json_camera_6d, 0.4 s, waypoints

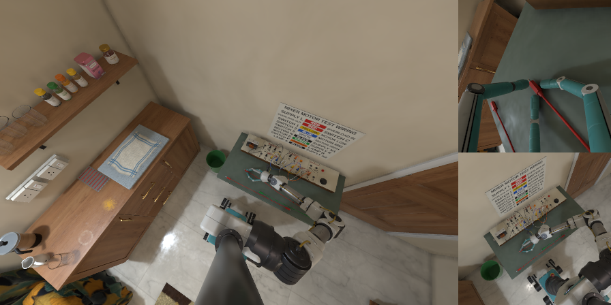R 158 155 1265, -69 -16 71, 48 63 61, 21, tips 0 -17 199, 15 9 199, -15 9 199. Base. Camera 1992, 0 -42 -91
{"arm": {"position": [0.158, 0.155, 1.265], "rotation": [0.543, -0.761, 0.354, 0.482, 0.628, 0.611], "gripper": 0.021, "thumb": [0.000, -0.017, 0.199], "index": [0.015, 0.009, 0.199], "middle": [-0.015, 0.009, 0.199]}, "base": [0.000, 0.000, 0.000]}

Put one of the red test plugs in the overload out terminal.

{"arm": {"position": [0.158, 0.157, 1.271], "rotation": [0.543, -0.762, 0.353, 0.483, 0.628, 0.611], "gripper": 0.012, "thumb": [0.000, -0.014, 0.198], "index": [0.011, 0.007, 0.198], "middle": [-0.010, 0.005, 0.198]}, "base": [0.000, 0.000, 0.000]}
